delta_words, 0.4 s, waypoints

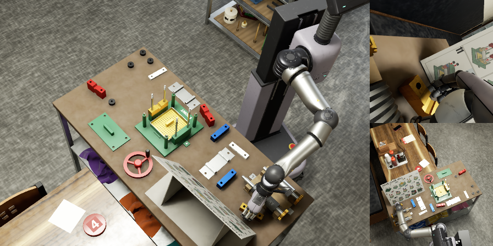R 358 1626 651, -11 99 7, -53 0 -85, 46, tips 13 10 105, 18 69 105, 3 68 105, -10 69 102. Base. Camera 1646, 5 84 54, 100 -6 0

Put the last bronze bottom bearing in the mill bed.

R down 1 close 15t500513500i500493501m500493501r500500500 B500500500
